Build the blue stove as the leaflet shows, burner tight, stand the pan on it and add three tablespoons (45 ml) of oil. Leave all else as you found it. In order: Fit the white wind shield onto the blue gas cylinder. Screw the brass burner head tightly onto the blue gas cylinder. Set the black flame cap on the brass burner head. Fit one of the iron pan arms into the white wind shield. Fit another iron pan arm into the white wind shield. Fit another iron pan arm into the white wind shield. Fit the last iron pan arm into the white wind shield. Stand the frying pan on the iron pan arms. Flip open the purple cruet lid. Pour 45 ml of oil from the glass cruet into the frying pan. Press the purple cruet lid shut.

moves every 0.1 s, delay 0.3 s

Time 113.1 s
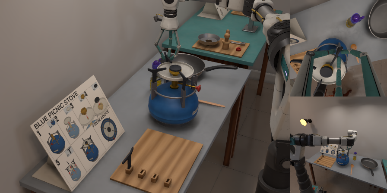C532 R528704661499600498595501531021t500481699i513508699m486509699e616632640

R501491498
R501484498
R500474497500501500500
R499468493
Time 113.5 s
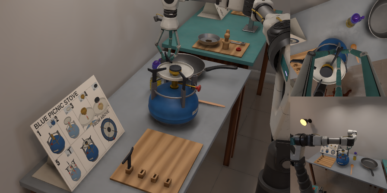C532 R528704660499600498595501531021t500483700i514508699m485509700e616632640

R495469481500503500500
R491476466500504500500
R485488449500507500500
R480496436500509500500
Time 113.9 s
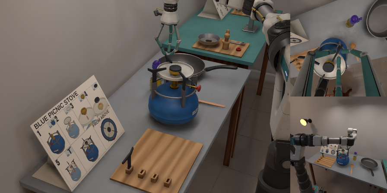C532 R528695660499600498595501530021t500483700i514508699m485509700e615631640

R477504429500510499500
R477509427500511499500
R477513427500512500500
R478516427500513500500
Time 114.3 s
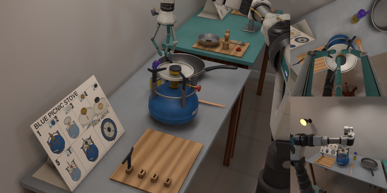C532 R523692643499600498597501522021t500483700i514508699m485509700e612631640

R478517427500513500500e466510494
R478519427500513500500e463511492
R477520428500513500500
R478522429500513500500
